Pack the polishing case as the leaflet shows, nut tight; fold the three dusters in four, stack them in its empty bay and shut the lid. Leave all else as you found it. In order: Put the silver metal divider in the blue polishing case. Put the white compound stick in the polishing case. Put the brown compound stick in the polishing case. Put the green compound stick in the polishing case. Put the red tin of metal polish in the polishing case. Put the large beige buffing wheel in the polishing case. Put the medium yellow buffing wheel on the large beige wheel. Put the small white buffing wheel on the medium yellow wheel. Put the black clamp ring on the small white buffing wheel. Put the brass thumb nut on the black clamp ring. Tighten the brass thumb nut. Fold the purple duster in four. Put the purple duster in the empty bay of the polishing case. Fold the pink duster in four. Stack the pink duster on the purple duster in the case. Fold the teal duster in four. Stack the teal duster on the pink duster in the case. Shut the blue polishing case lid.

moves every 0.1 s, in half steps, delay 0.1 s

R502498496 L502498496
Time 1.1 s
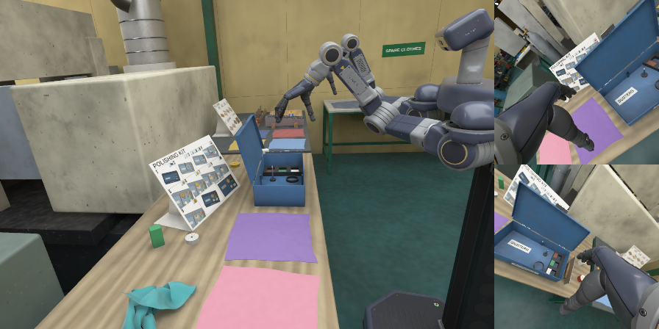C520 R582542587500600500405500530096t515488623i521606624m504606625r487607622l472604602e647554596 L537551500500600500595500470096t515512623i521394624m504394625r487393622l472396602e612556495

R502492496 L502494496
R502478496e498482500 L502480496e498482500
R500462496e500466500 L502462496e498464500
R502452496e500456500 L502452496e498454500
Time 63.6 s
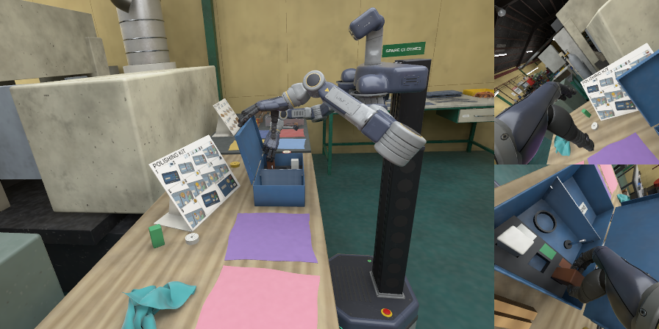C520 R521626609476594526477520405026t515525624i524565625m506565624r490543556l478542551e598581666 L503555487458591507589543484096t515512623i521394624m504394625r487393622l472396602e592556426

R504522502
R506520502t503519495i499492498m500495499
R508516501
R508514501
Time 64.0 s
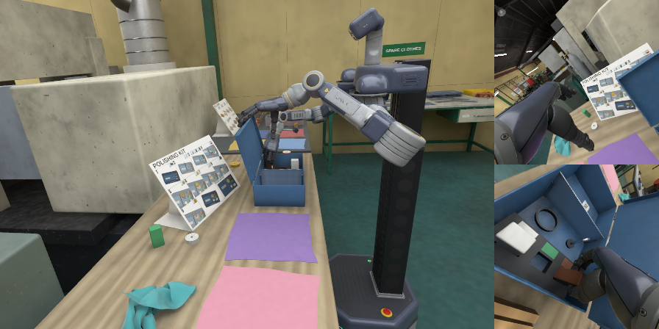C520 R520629610476594526477520405026t514525624i524565625m506565624r490543556l478542551e598583666 L502555487458591507589542484096t515512623i521394624m504394625r487393622l472396602e592557426

hold
hold
Rt506519495
hold
hold
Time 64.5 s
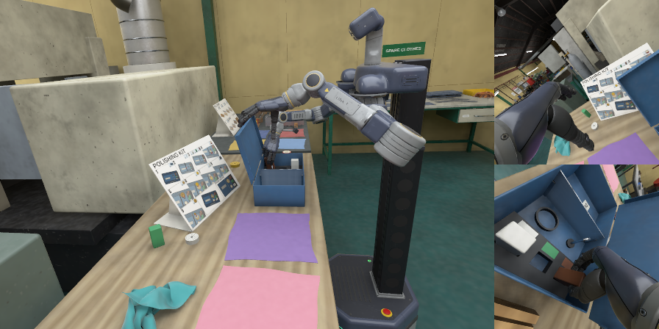C520 R520629610476594526477520405026t513525624i523565625m506565624r490543556l478542551e599584666 L502555487458591507589542484096t515512623i521394624m504394625r487393622l472396602e592557426

R508506501
R506504500502498498500t507519495m499495499
R504500500502496500500
R504496500500496502500
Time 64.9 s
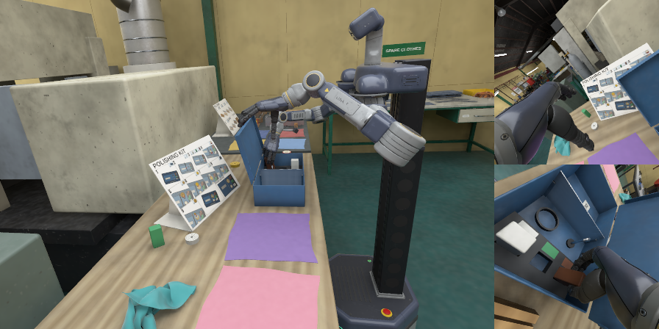C520 R520629610476593526477521405026t514525624i524565625m506565624r490543556l478542551e598583666 L502555487458591507589542484096t515512623i521394624m504394625r487393622l472396602e592557426

R504494500500498502500
R504494500502498504500
R506494500501498508500
R506496498501500508500
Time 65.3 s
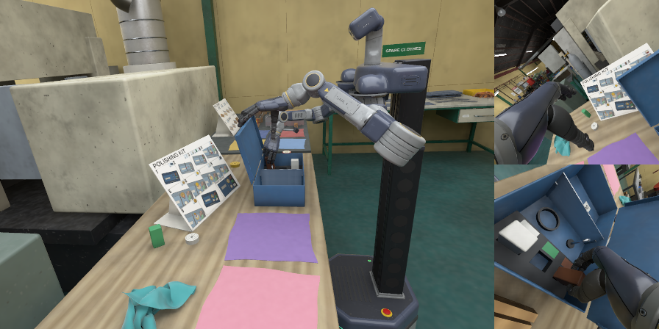C520 R521628610473593526479520404026t516525624i524566625m506566625r490543556l478542551e599583666 L502555488458591507589542484096t515512623i521394624m504394625r487393622l472396602e592556426

R506496500501502508500
R506496500501500508500e510498505
R506498500501500508500
R506496498501500508500
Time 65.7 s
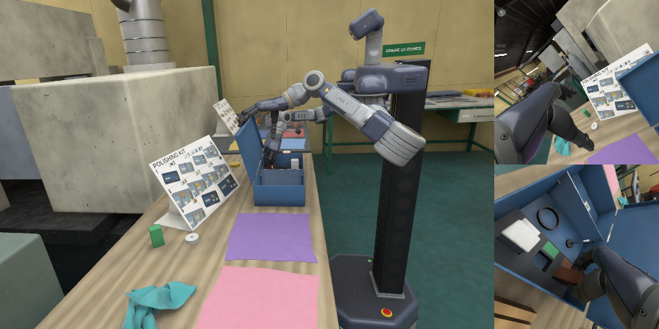C520 R521628610467591526478520404026t516525624i524567625m506566625r490543556l478542551e602584666 L502555488458591507589542484096t515512623i521394624m504394625r487393622l472396602e592557426

R506496498501500508500t503518495i498489497
R506498500501502508500
R506498500501502508500
R506496500503500508500
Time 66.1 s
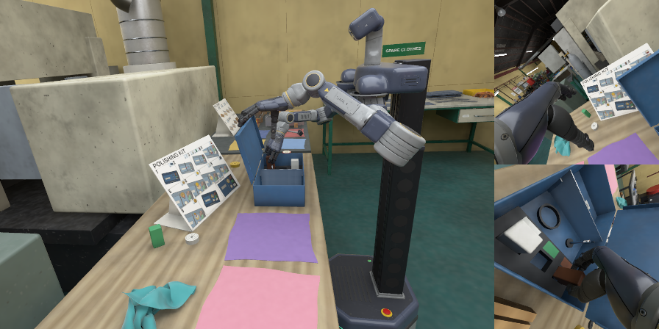C520 R522628609462588527476519405026t516525624i524567625m506566625r490543556l478542551e605585667 L502555488458591507589542484096t515512623i521394624m504394625r487393622l472396602e592556426

R506496500503500508500
R506498500502500506500
R506498498500500506500
R504498500500500506500t501518495
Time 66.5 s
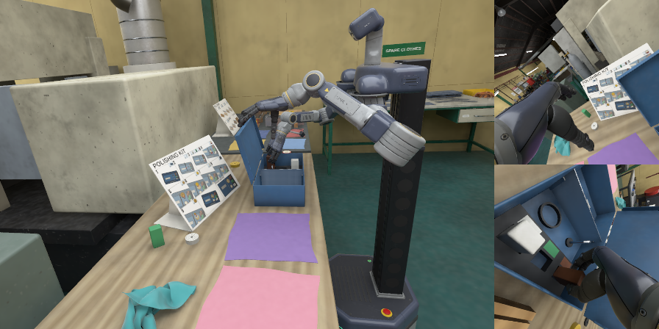C520 R522627609457586528475519405026t517526624i524567626m506566625r490543556l478542551e608587667 L502555488458591507589542484096t515512623i521394624m504394625r487393622l472396602e592557426

R504500500502500504500
hold
R504498500500500502500
hold
